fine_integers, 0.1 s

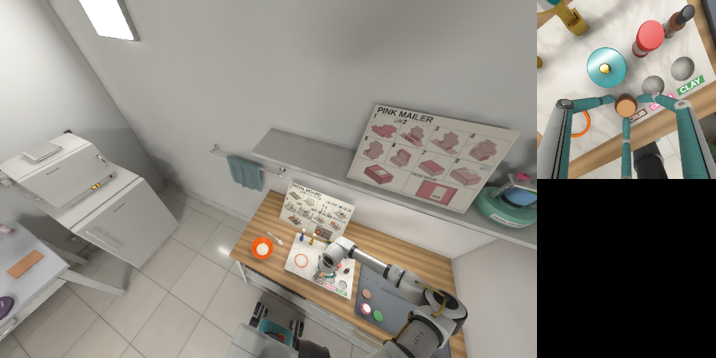R 422 -149 39, -1 -1 -100, -91 -42 2, 49, tips 0 -32 199, 27 15 199, -26 15 200. Base. Camera 55 21 1165, 62 25 -74, 36 -93 0
42171,-14852,3909,26327,-16828,-73,4876,0,-3179,19893,2679,1495,19945,-2593,1482,19990,0,0,0

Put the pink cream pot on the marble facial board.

41361,-17540,6695,25803,-17625,-102,5395,0,-3330,19892,2876,1660,19944,-2893,1682,19990,1,12,2
